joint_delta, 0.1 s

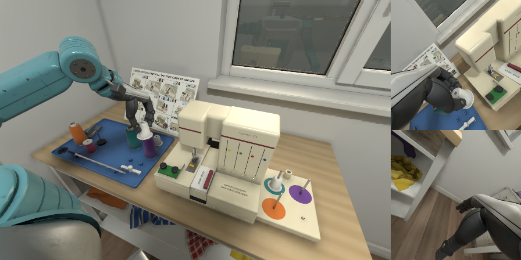R joints -23 38 1 114 20 -43 20, 341 -361 678, 0 0 -100, 100 0 0, 96, tips 15 -12 123, 21 106 124, 4 106 125. L joints 113 111 -80 133 85 -82 40, 337 448 1056, -6 -11 -99, -95 -29 9, 23, tips 15 -28 124, 24 -66 125, 6 -66 125. Torso joints 273. Base. Head 43 37. Camera 145 59 1342, 59 54 -60, 68 -74 0

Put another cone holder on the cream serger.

R499500501501500500500500 L501412552531524450591485t501485496i499508498m500508497 B500500500
